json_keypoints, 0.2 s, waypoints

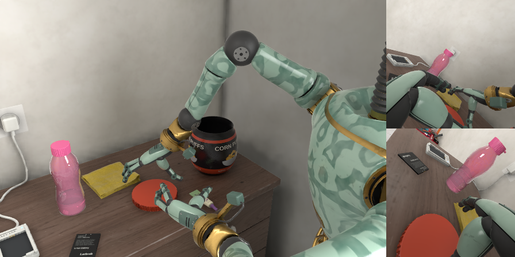R 477 -212 53, -1 3 -100, 100 1 -1, 81, tips 13 -31 89, 18 110 90, 3 111 91. L 388 -71 140, -4 -100 -9, -100 4 0, 81, tips 13 11 103, 17 -87 105, 3 -90 105. Camera 363 538 599, 1 -89 -46, -100 -1 0
{"right": {"points": [477.6, -215.1, 173.4, 426.6, -212.6, 53.7, 527.2, -211.2, 53.1], "thumb": [12.9, -30.9, 88.8], "index": [18.0, 110.0, 89.5], "middle": [3.3, 110.7, 90.9]}, "left": {"points": [392.9, 48.8, 150.7, 338.1, -68.7, 139.8, 438.7, -72.6, 140.2], "thumb": [12.9, 10.5, 103.2], "index": [17.5, -87.4, 104.8], "middle": [3.0, -90.0, 104.8]}}

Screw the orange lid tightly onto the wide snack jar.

{"right": {"points": [473.5, -210.4, 163.3, 418.9, -214.6, 45.3, 519.0, -205.4, 41.5], "thumb": [13.0, -31.2, 89.7], "index": [17.8, 109.7, 89.9], "middle": [3.4, 110.3, 90.7]}, "left": {"points": [392.5, 49.7, 150.7, 338.2, -68.0, 139.7, 438.8, -71.4, 140.2], "thumb": [12.9, 10.6, 103.5], "index": [17.5, -88.9, 104.7], "middle": [3.0, -90.2, 104.8]}}
